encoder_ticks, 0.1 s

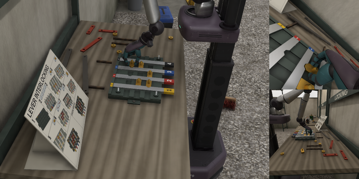R joints 5 64 21 133 23 -58 -20, 401 68 41, 0 0 -100, 100 -4 0, 20, tips 15 28 124, 24 64 125, 7 63 125, -10 42 56, -22 42 51. Torso joints 849. Base. Camera 414 1509 951, -2 -80 -60, -100 -1 5
2110,2775,2290,3566,2312,1389,1822,20,15,28,124,24,64,125,7,63,125,-10,42,56,-22,42,51,849,0,0,2048

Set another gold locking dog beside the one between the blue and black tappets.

2110,2777,2290,3566,2312,1389,1822,6,15,42,120,23,58,123,6,55,122,-11,42,56,-21,41,51,849,0,0,2048
